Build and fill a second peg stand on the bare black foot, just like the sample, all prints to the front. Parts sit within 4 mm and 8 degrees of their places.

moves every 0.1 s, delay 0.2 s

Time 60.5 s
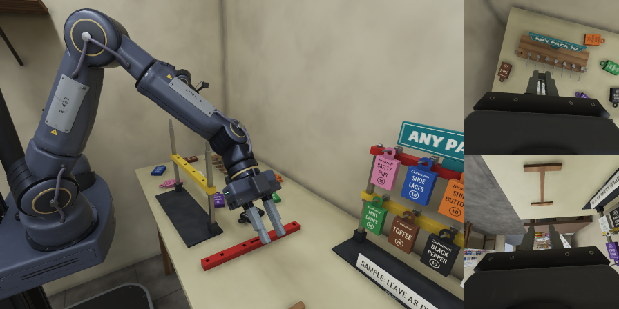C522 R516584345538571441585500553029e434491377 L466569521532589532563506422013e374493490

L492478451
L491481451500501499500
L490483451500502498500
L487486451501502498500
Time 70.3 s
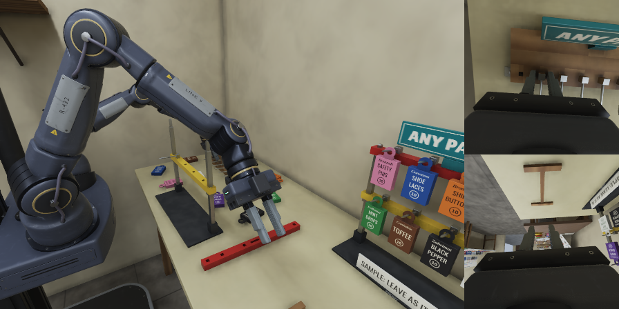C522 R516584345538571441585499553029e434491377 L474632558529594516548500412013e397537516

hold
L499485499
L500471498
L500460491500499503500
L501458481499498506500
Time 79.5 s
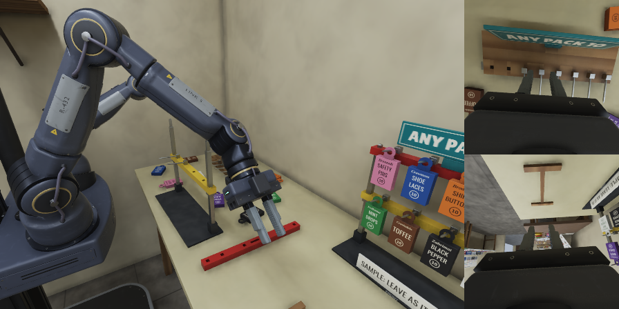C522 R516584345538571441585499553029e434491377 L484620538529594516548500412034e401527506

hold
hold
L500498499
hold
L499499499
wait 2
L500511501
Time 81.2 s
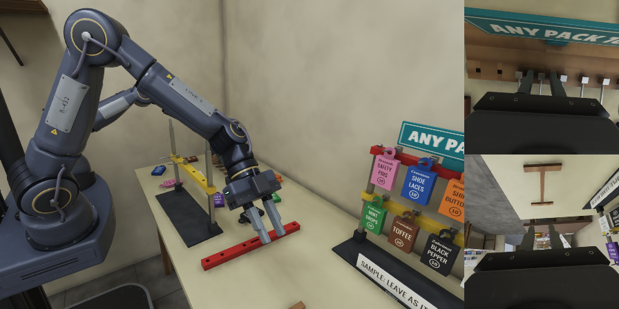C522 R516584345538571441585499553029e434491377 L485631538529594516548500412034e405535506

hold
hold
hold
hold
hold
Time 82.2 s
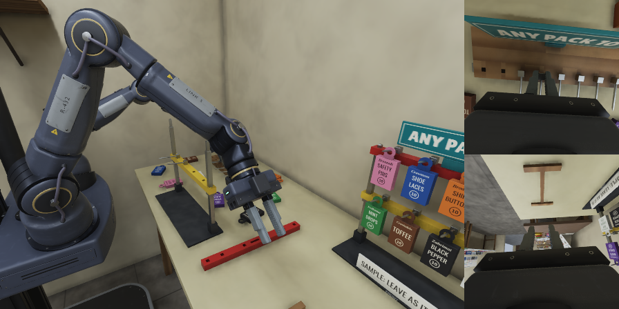C522 R516584345538571441585499553029e434491377 L485624537529594516548500412013e402528505

L498467456499500501500
L498471453e494476481
L497473451499500500500e493477480
L496474450
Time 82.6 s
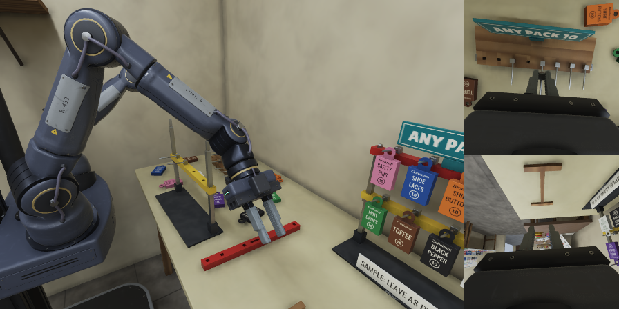C522 R516584345538571441585500553029e434491377 L484608521529594516548500412013e399514496

L496475451499500500500
L495475450
L493476450499499500500
L491477452
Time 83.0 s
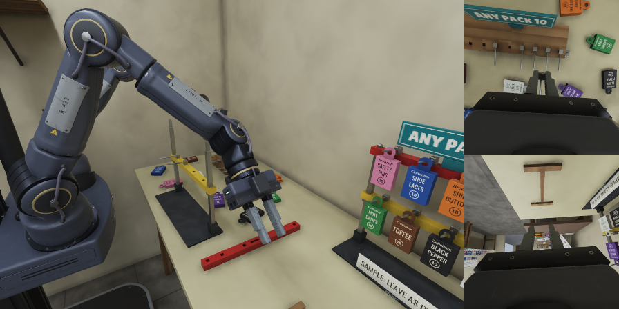C522 R516584345538571441585500553029e434491377 L482597499529595515548499412013e395504485

L490477452
L487478451499499501500
L484480450
L482483452500499501500
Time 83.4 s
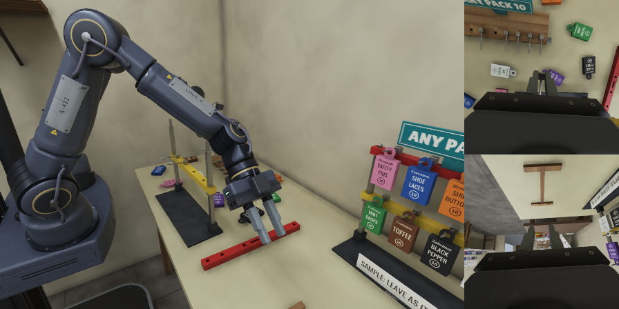C522 R516584345538571441585500553029e434491377 L478587477529595515549498413013e390496474

L479485451501498501500
L477490450
L477497453500498500500
L481507464500498500500
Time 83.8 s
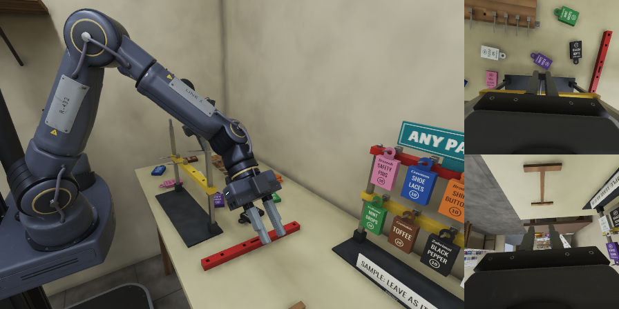C522 R516584345538571441585500553029e434492377 L470580455527595516551500414013e385491464

L487514478500499501500
L494511490
L497503497
hold
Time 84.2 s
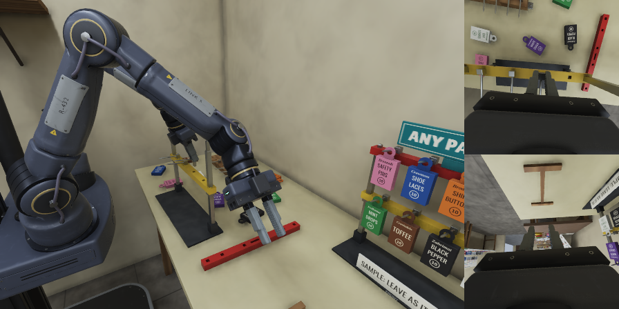C522 R517584345538571441585499553029e434492377 L463584442526595517553500415013e384490458

hold
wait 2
L499500501
hold
hold
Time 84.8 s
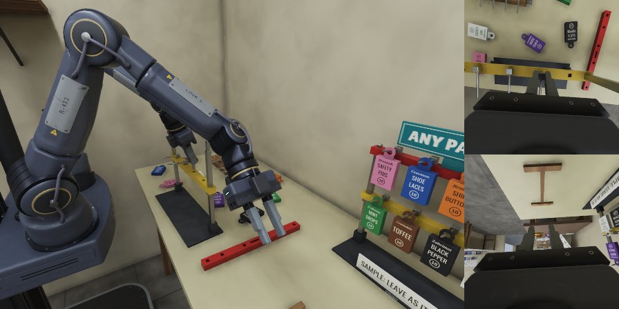C522 R517584345538571441585499553029e434492377 L463584441526595517553500415013e384490458

hold
L498500501
L499503501501500499500
L499504501
L499505500501500499500
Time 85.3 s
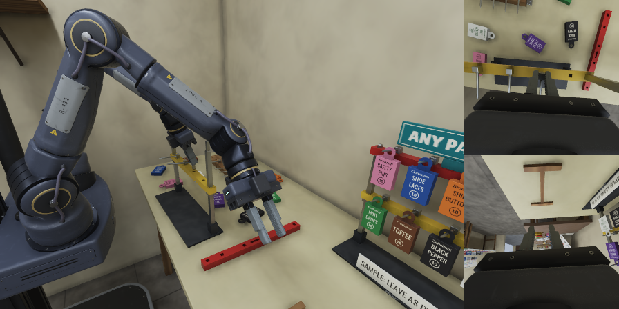C522 R516584345538571441585499553029e434492377 L463586442527595517553500415013e384490458

L498505501
L498504501
L499504500
L499505500
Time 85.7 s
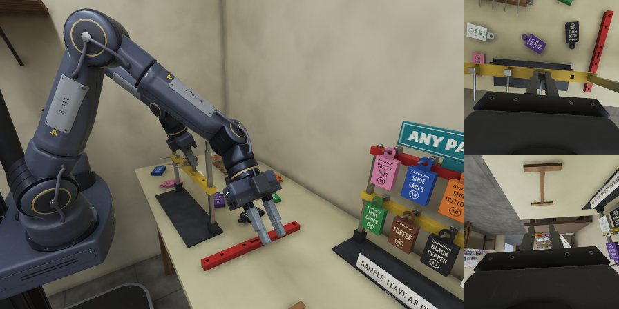C522 R516584345538571441585499553029e434492377 L463588442528594518553501415013e385491457

L499505501
L499504501
L499504500
L498505500
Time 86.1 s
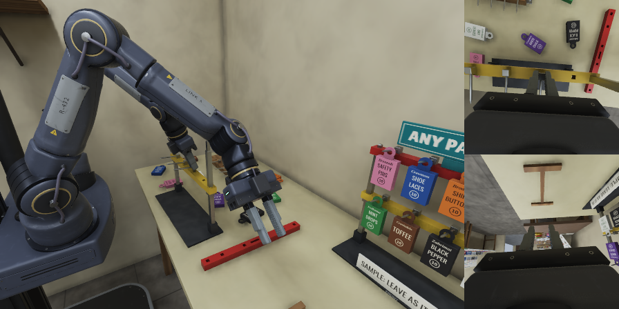C522 R516584345538571441585499553029e434492377 L463590442527594518553501415013e386491456

L498505500
L499504501
hold
L499499500
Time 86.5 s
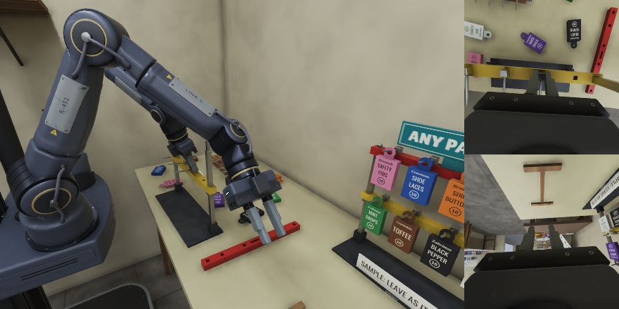C522 R516584345538571441585499553029e434491377 L463592442528594518553501415013e387492456

hold
hold
L498499501
hold
hold
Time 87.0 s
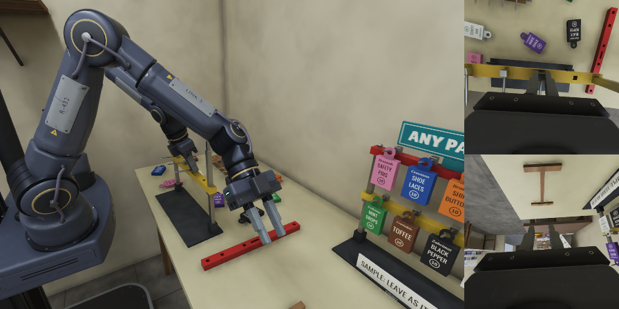C522 R517584345538571441585499553029e434492377 L463592442527594518553501415013e387492456

hold
L499499500500500500515
hold
hold
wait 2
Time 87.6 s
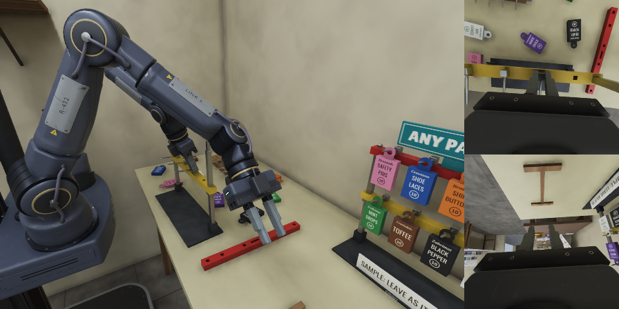C522 R517584345538571441585499553029e434492377 L463592442527595518553501415028e387492456

hold
hold
hold
R499498517501498504500 L495487499
R500497534502495509505 L491474497499500499500
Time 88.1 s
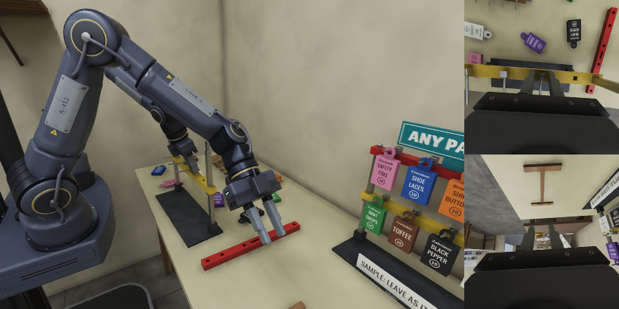C522 R516584345538571441585499553029e434492377 L463592442527594518553501415028e387492456

R503490546502493511500 L484466499496498500500
R506484551503492512500 L476465504493497502500
R507482554504490512500 L467471511491496502500
R505483554505489512500 L459479518489496502500
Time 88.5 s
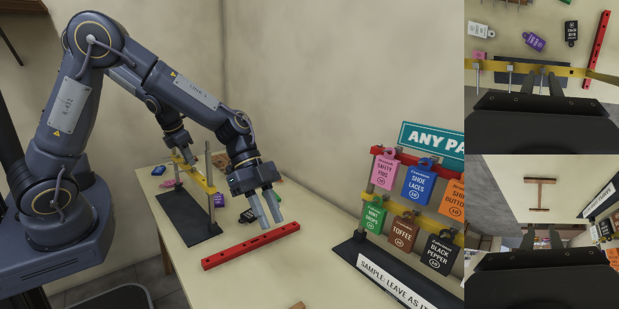C522 R519581363531579447578510561033e435492379 L457579442526596513555496417028e377487461

R502487554506488510500 L456487522489496503500
R499492557506488508500 L454492524490497504500
R496498557506487506500 L455498525491498504500
R493503557506486505500 L456503527492499504500
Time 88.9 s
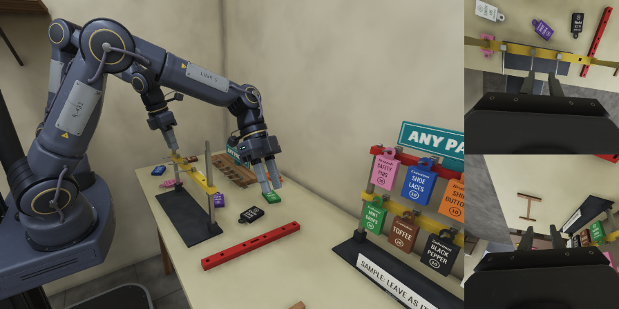C522 R521575384527587458566515574034e438495382 L441572450523597501560487421028e358482475

R491507557507485504500 L458509529494500504500
R489511555507485502500 L462514531496501504500
R489514555507485500500 L468521534497502505500
R488515554506484499500 L474527535499504505500
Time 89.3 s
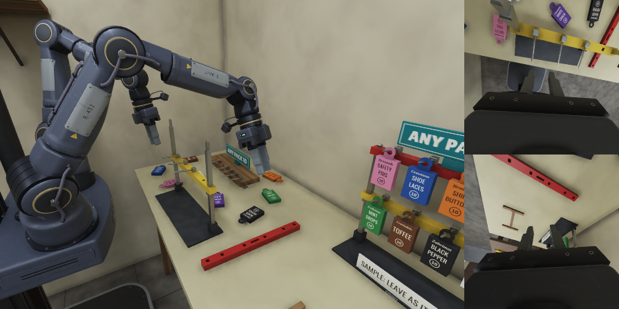C522 R518577409528592472548512587034e439497388 L423575462517598491561482423028e342483482

R488517554505483499500 L480531536501505505500
R487518554505483498500 L484534537503505505500
R487519554505483496500 L488535538505505505500
R488519553505483496500 L490535538505506505500
